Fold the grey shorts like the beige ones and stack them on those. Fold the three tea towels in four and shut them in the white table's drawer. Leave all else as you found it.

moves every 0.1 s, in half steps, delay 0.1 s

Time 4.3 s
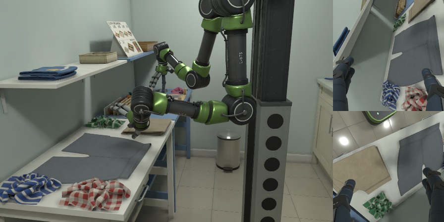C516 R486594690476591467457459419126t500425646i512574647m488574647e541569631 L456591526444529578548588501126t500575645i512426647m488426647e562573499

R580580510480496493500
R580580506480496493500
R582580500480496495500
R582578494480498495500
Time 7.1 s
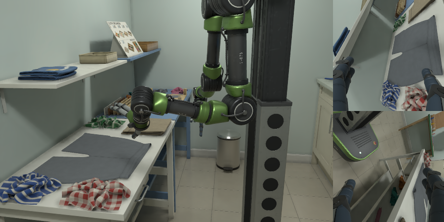C516 R542650670476559423463421451126t500425646i512574647m488574647e556572624 L456591526444529578548588501126t500575645i512426647m488426647e562573499

R472496497520516499500
R462496495526520499500 L502498498
R456496495530524501500
R452496495532524501500
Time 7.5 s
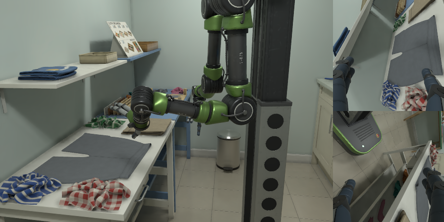C516 R536650670469569434458428445126t500425646i512574647m488574647e557573615 L456591526444529578548588501126t500575645i512426647m488426647e562573499

R452496495532526501500
R452496495532526501500
R452496495532526501500
R452496495532526501500
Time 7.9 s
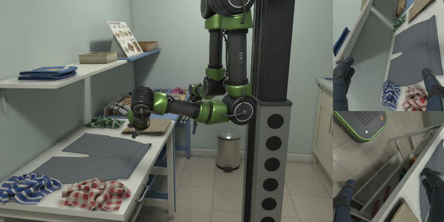C516 R527650670460579454449439439126t500425646i512574647m488574647e559573603 L456591526444529578548588501126t500575645i512426647m488426647e562573499

R452496495532526501500
R454496495532526499500
R452496493532524501500
R452496493532524501500
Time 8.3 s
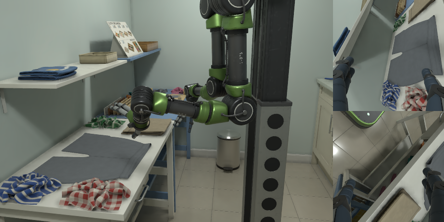C516 R518649669456586476439451437126t500425646i512574647m488574647e563572594 L456591526444529578548588501126t500575645i512426647m488426647e562573499

R450500495532524501500
R448504496532526501500
R444508496534526501500
R440514496532526501500
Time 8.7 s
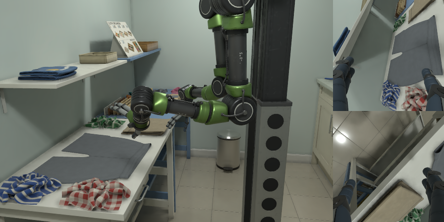C516 R509650669454589499430463439126t500425646i512574647m488574647e570571590 L456591526444529578548588501126t500575645i512426647m488426647e562573499

R438518496532526501500
R436520498532526501500
R436520496532524501500
R436520496532524501500
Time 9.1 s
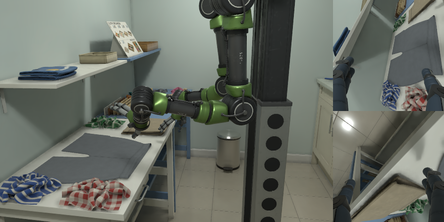C516 R499653669456587523421475444126t500425646i512574647m488574647e573572596 L456591526444529578548588501126t500575645i512426647m488426647e562573499

R446516498528520501500
R458512497522516501500
R476506499514510502500
hold
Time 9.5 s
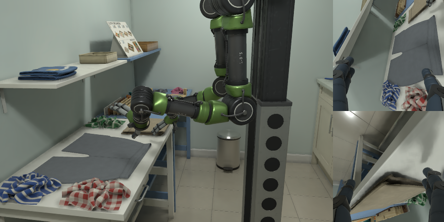C516 R490656669459582539416482449126t500425646i512574647m488574647e569573602 L455591526444529578548588501126t500575645i512426647m488426647e562573499

hold
hold
hold
hold
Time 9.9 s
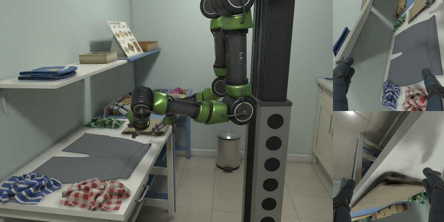C516 R490656669459582540416483449126t500425646i512574647m488574647e569573602 L456591526444529578548588501126t500575645i512426647m488426647e562573499

R488484492498502506500t500508500i500492500m500492500 L498500498500496498500t500491500i500509500m500509500
R473468483498504514500t500512500i500488500m500488500 L492502494502490496500t500488500i500512500m500512500
R453450471499508526500t500511500i500489500m500489500 L486502490504482492500t500489500i500511500m500511500
R439442460497510534500t500510499i500490499m500490499 L480504487504478490500t500489499i500511499m500511499
R433442452495512538500t500511500i500489500m500489500 L478504485506474490500t500489500i500511500m500511500
